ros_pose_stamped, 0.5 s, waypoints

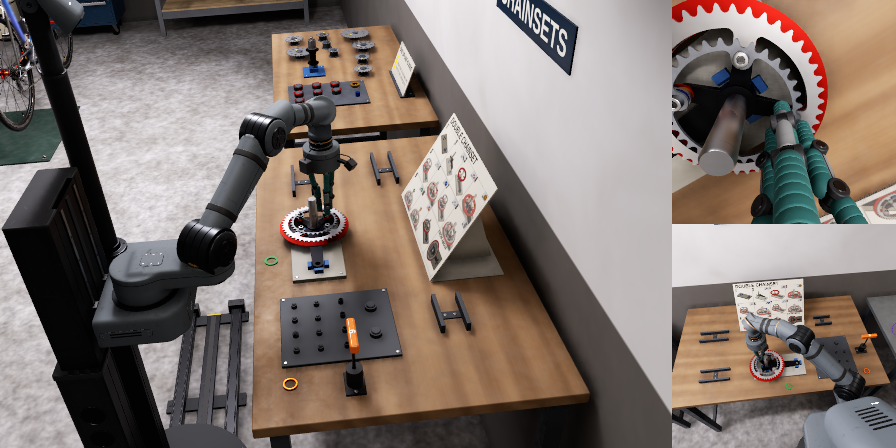R 492 379 64, 0 0 -100, -20 98 0, 19. Base. Camera 455 -1169 1070, 3 82 -57, 100 -8 -5
pose: {position: {x: 0.4918, y: 0.3794, z: 0.0642}, orientation: {x: -0.102, y: 0.995, z: 0.002, w: 0.001}}
gripper: {position: 0.0191}
base: {forward: 0.0000, left: 0.0000, turn_left: 0.000}

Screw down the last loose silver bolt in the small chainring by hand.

pose: {position: {x: 0.4925, y: 0.3791, z: 0.0647}, orientation: {x: -0.100, y: 0.995, z: 0.003, w: 0.000}}
gripper: {position: 0.0091}
